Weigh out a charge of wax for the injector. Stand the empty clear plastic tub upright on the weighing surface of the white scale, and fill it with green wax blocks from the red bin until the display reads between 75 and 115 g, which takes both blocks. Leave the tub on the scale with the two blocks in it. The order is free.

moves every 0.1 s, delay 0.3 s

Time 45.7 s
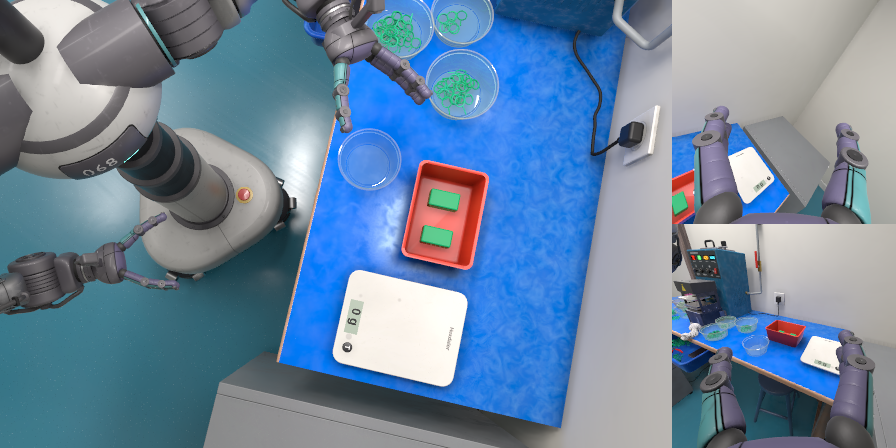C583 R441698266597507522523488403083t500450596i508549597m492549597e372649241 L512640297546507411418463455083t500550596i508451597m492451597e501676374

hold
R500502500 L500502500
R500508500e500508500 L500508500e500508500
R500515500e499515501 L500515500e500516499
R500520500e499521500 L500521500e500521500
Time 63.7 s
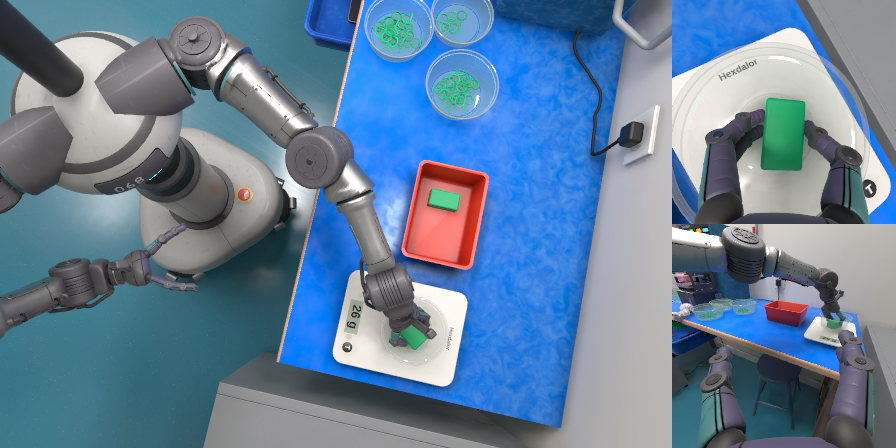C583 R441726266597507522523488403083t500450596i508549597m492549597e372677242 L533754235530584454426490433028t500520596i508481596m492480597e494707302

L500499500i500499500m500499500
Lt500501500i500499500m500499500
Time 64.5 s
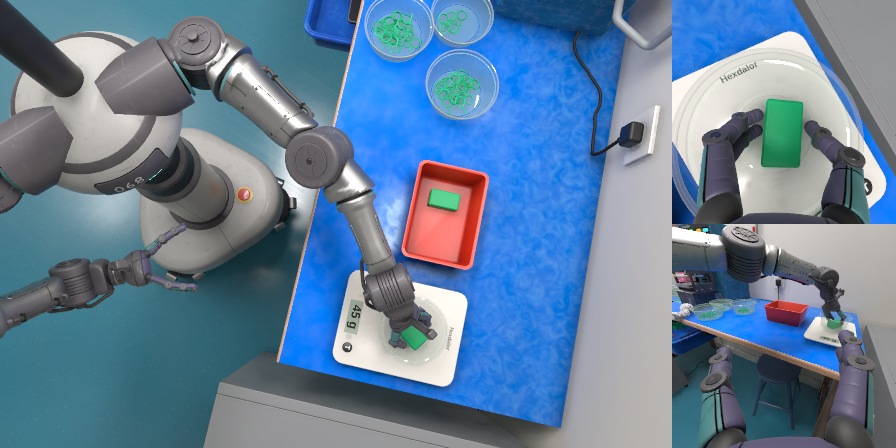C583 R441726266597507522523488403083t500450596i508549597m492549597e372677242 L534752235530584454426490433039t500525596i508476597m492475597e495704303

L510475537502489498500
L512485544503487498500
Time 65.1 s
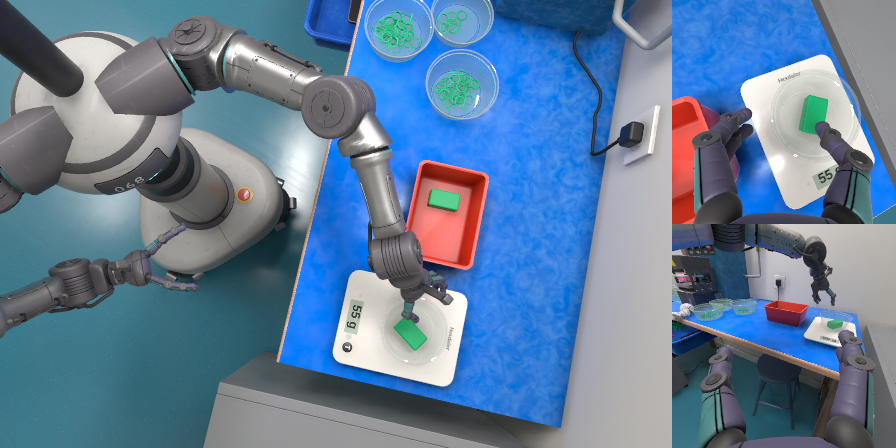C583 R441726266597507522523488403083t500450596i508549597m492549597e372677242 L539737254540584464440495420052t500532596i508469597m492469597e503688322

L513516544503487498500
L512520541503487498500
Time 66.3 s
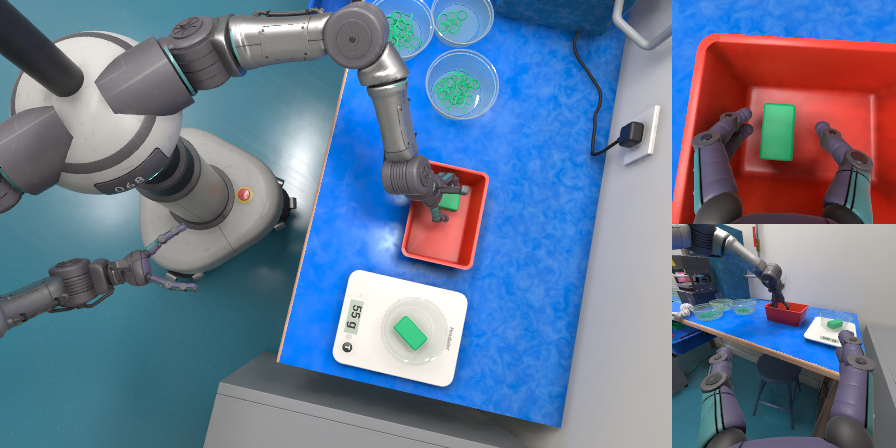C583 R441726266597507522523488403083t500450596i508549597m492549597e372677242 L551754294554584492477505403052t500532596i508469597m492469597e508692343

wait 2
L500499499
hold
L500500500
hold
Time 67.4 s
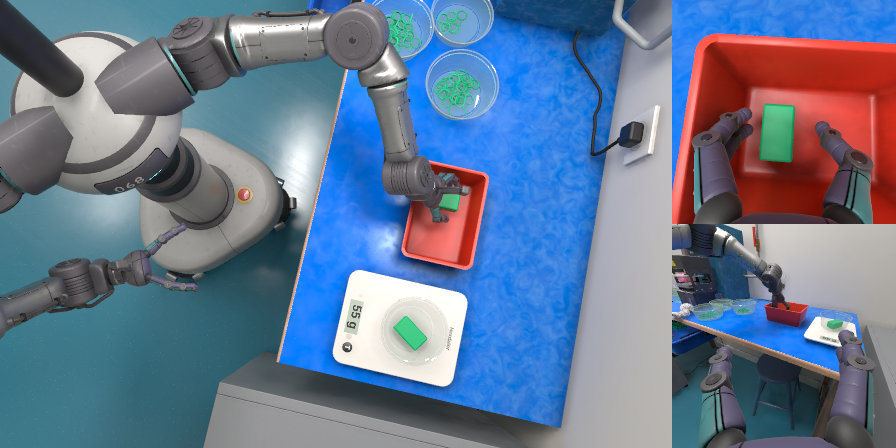C583 R441726266597507522523488403083t500450596i508549597m492549597e372677242 L551754294554584492477505403052t500532596i508469597m492469597e508692342

L500506500
L500505500
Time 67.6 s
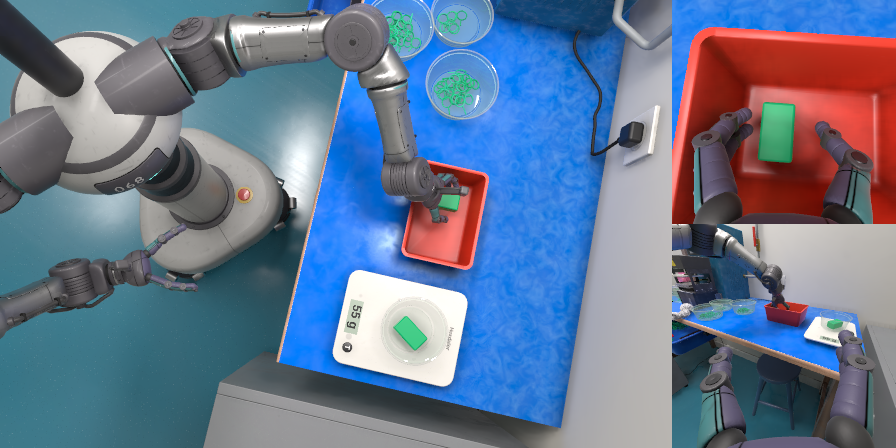C583 R441726266597507522523488403083t500450596i508549597m492549597e372677242 L551755294554584492478505403052t500532596i508469597m492469597e508692342

L500505500
L500505500
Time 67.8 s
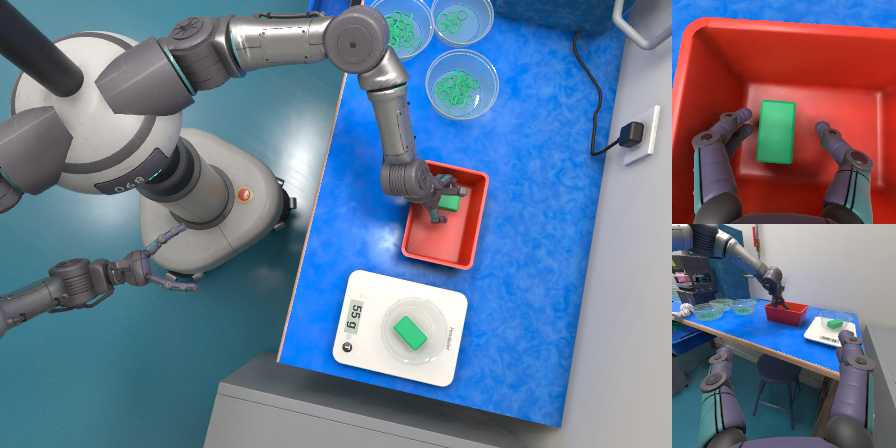C583 R441726266597507522523488403083t500450596i508549597m492549597e372677242 L551756294554584492478505403052t500532596i508469597m492469597e508693341

L500505500
L499505500
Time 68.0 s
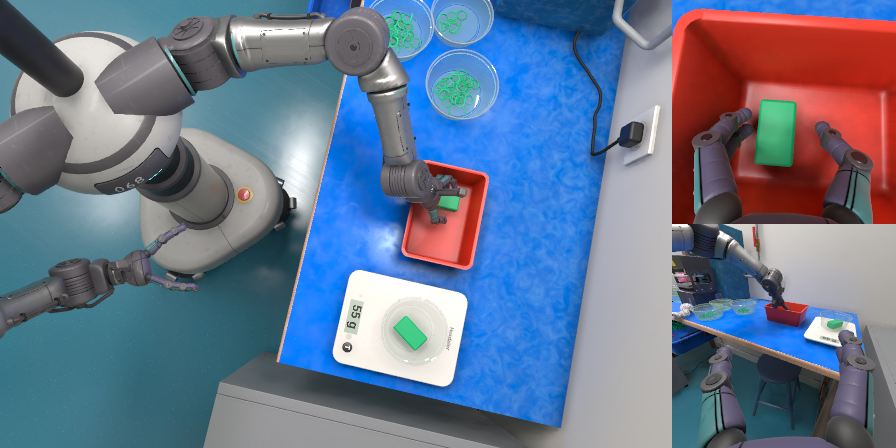C583 R441726266597507522523488403083t500450596i508549597m492549597e372677242 L551758294554584492478505403052t500532596i508469597m492469597e508693341

L499504500
L500502500
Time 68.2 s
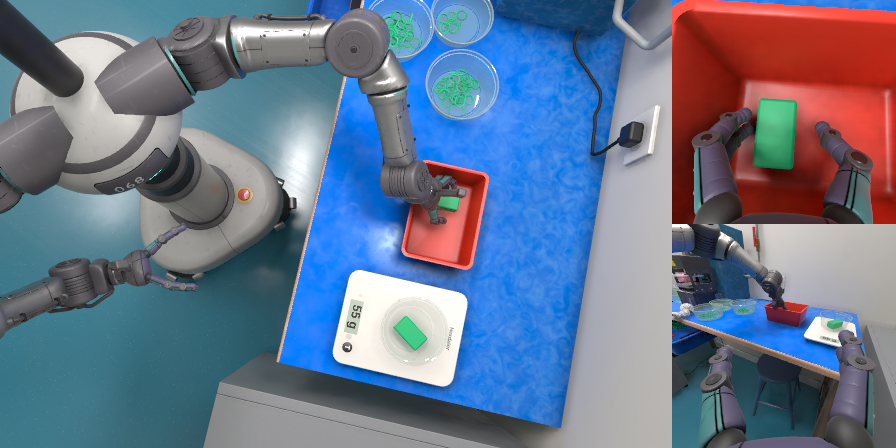C583 R441726266597507522523488403083t500450596i508549597m492549597e372677242 L551759294554584492478505403052t500532596i508469597m492469597e508694340

hold
hold
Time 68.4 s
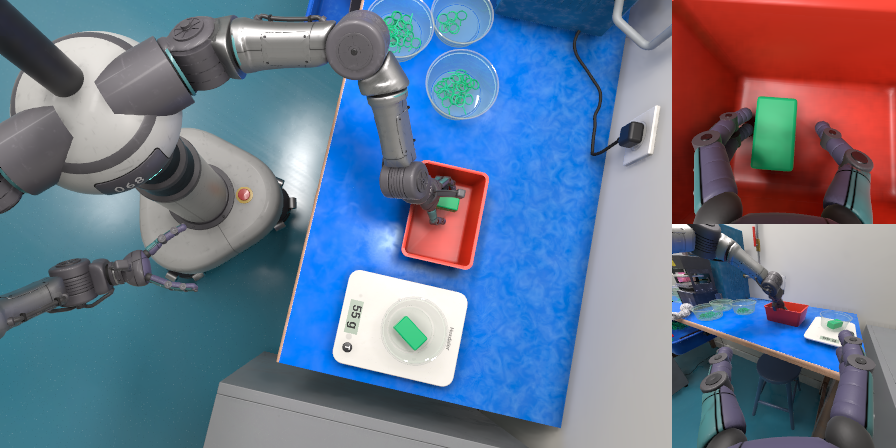C583 R441726266597507522523488403083t500450596i508549597m492549597e372677242 L551760294554584492478505403052t500532596i508469597m492469597e508694340

Lt500498500i500501500m500501500
Lt500495500i500505500m500505500
Lt500495500
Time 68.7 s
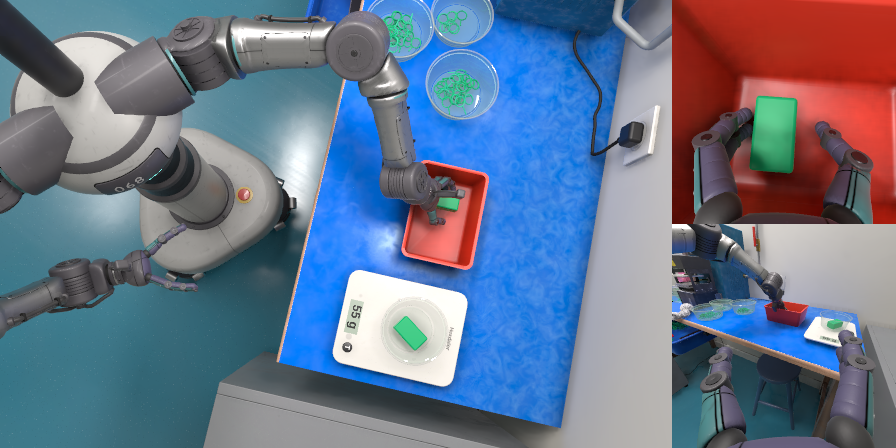C583 R441726266597507522523488403083t500450596i508549597m492549597e372677242 L551760294554584492478505403052t500532596i508469597m492469597e508694340

Li500505500m500505500
Lt500497500i500505500m500505500
Lt500496500i500505500m500505500
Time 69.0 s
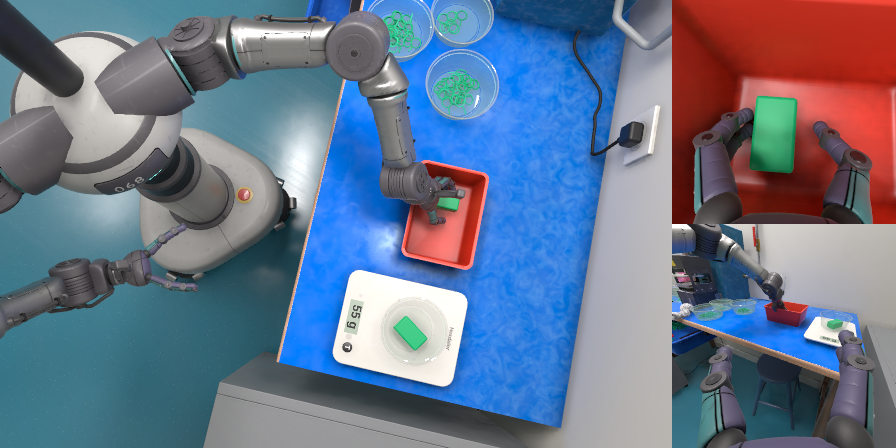C583 R441726266597507522523488403083t500450596i508549597m492549597e372677242 L551760294554584492478505403045t500529596i508472597m492472597e508694340

Lt500495500i500505500m500505500
Lt500495500i500505500m500505500
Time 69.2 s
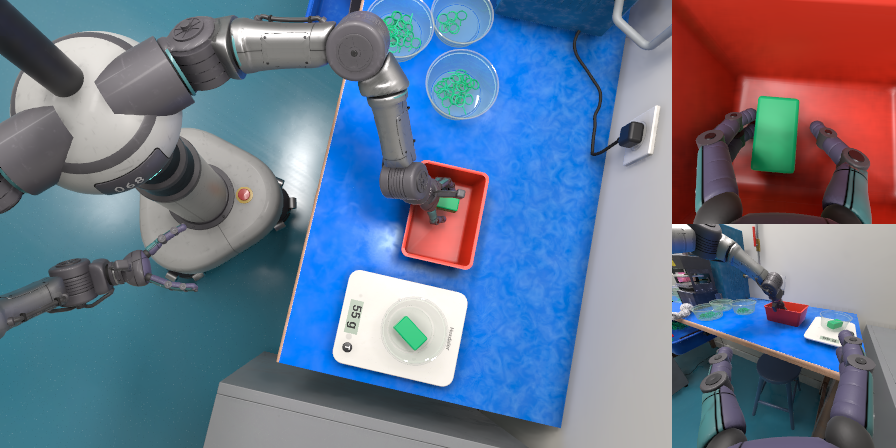C583 R441726266597507522523488403083t500450596i508549597m492549597e372677242 L551760294554584492478505403041t500527596i508474597m492475597e508694340

Lt500495500i500505500m500505500
Lt500495500i500505500m500505500
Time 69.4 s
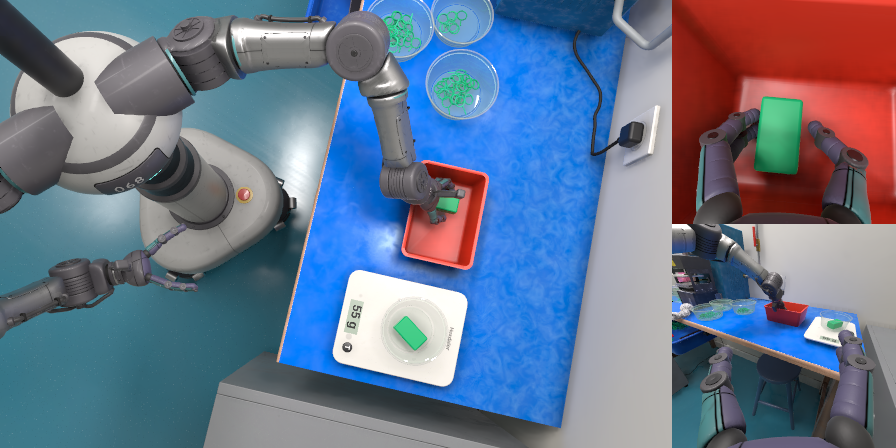C583 R441726266597507522523488403083t500450596i508549597m492549597e372677242 L551760294554584492478505403036t500524596i508477597m492477597e508694340

Lt500499500i500505500m500506500
Lt500496499i500502499m500503499
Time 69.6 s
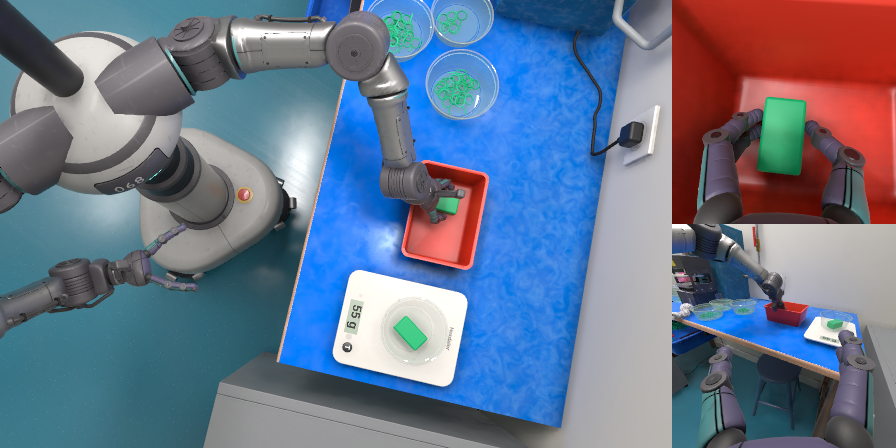C583 R441726266597507522523488403083t500450596i508549597m492549597e372677242 L551760294554584492478505403030t500522596i508480597m492480597e508694340

Lt500491497i500505498m500505498
Lt500486496i500507498m500507498
Li500508498m500508498
